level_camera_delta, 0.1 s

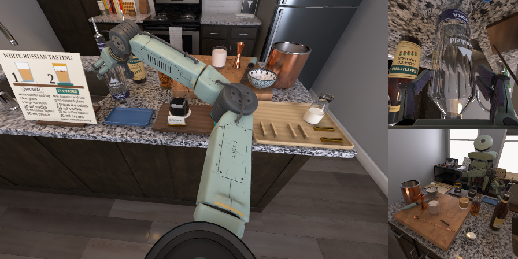R -343 275 629, -61 60 52, -65 0 -76, 98. Base. Head 5 45. Camera 428, 0 71 71, 100 0 0

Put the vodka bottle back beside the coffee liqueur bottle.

R498502502 B500500500
